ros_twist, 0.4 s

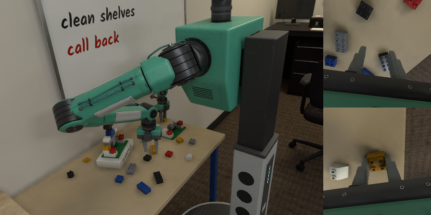R 579 -263 17, 0 1 -100, 8 -100 -1, 31. L 324 153 112, 1 0 -100, -88 -47 0, 44. Base. Camera -375 888 817, 58 -69 -43, -79 -62 -6

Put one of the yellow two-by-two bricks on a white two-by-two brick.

right_twist: {linear: {x: -0.023, y: 0.003, z: 0.062}, angular: {x: 0.00, y: 0.00, z: 0.00}}
right_gripper: {position: 0.021}
left_twist: {linear: {x: 0.000, y: 0.000, z: 0.000}, angular: {x: 0.00, y: 0.00, z: 0.00}}
left_gripper: {position: 0.044}
cmd_vel: {linear: {x: 0.000, y: 0.000}, angular: {z: 0.000}}
